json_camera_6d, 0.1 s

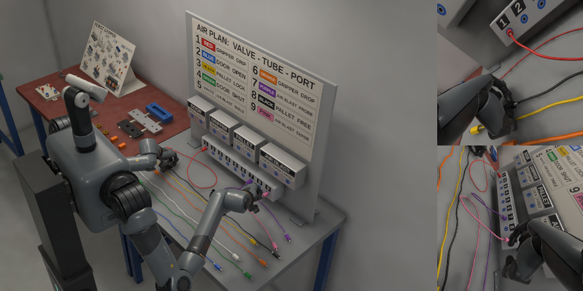R 146 223 1853, 51 55 66, -3 -76 65, 9, tips 17 29 108, 26 64 109, 6 44 75, -13 40 67. L -227 104 2216, -3 74 67, -58 54 -62, 4, tips 17 -31 107, 25 -57 108, 6 -44 66, -13 -40 59. Base. Camera 1485, 0 -77 -63
{"right": {"position": [0.146, 0.223, 1.853], "rotation": [-0.859, 0.356, 0.369, -0.035, -0.759, 0.651], "gripper": 0.009, "thumb": [0.017, 0.029, 0.108], "index": [0.026, 0.064, 0.109], "middle": [0.006, 0.044, 0.075], "ring": [-0.013, 0.040, 0.067]}, "left": {"position": [-0.227, 0.104, 2.216], "rotation": [0.817, 0.404, -0.410, -0.575, 0.536, -0.618], "gripper": 0.004, "thumb": [0.017, -0.031, 0.107], "index": [0.025, -0.057, 0.108], "middle": [0.006, -0.044, 0.066], "ring": [-0.013, -0.040, 0.059]}, "base": [0.000, 0.000, 0.000]}

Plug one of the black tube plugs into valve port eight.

{"right": {"position": [0.154, 0.243, 1.826], "rotation": [-0.877, 0.140, 0.459, 0.233, -0.712, 0.663], "gripper": 0.009, "thumb": [0.017, 0.029, 0.107], "index": [0.026, 0.065, 0.109], "middle": [0.006, 0.044, 0.075], "ring": [-0.013, 0.040, 0.067]}, "left": {"position": [-0.229, 0.107, 2.220], "rotation": [0.803, 0.536, -0.260, -0.574, 0.577, -0.582], "gripper": 0.000, "thumb": [0.018, -0.034, 0.106], "index": [0.025, -0.055, 0.107], "middle": [0.006, -0.044, 0.064], "ring": [-0.013, -0.041, 0.057]}, "base": [0.000, 0.000, 0.000]}
